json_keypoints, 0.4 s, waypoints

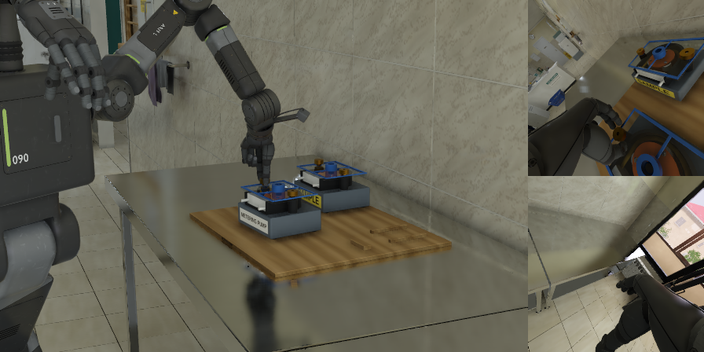R 462 -198 452, 0 0 -100, 100 0 0, 96, tips 15 -12 123, 21 106 124, 4 106 125, -13 107 122, -28 104 102. L 128 616 122, 0 1 -100, 72 -69 0, 29, tips 15 -25 124, 23 -69 125, 6 -69 125, -10 -40 66, -21 -39 59. Camera 1436 -937 616, -63 74 -23, 77 64 -2
{"right": {"points": [461.8, -197.6, 571.6, 403.7, -197.6, 451.6, 519.7, -197.6, 451.5], "thumb": [14.9, -12.0, 123.1], "index": [21.1, 105.6, 124.2], "middle": [3.9, 106.3, 125.3], "ring": [-12.6, 106.7, 121.6], "little": [-28.2, 104.4, 102.2]}, "left": {"points": [128.0, 615.0, 241.6, 146.3, 598.7, 121.5, 110.6, 632.9, 121.6], "thumb": [14.9, -24.7, 124.3], "index": [23.5, -68.7, 125.4], "middle": [6.3, -69.5, 125.0], "ring": [-9.7, -40.3, 65.8], "little": [-21.2, -38.7, 59.3]}}

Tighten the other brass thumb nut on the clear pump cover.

{"right": {"points": [462.5, -197.3, 571.4, 404.5, -197.3, 451.4, 520.5, -197.2, 451.4]}, "left": {"points": [129.9, 616.3, 241.2, 154.3, 613.7, 121.2, 105.1, 618.5, 121.2], "thumb": [15.1, -25.0, 124.4], "index": [22.9, -68.4, 125.4], "ring": [-9.8, -40.4, 65.1], "little": [-21.0, -38.8, 59.3]}}
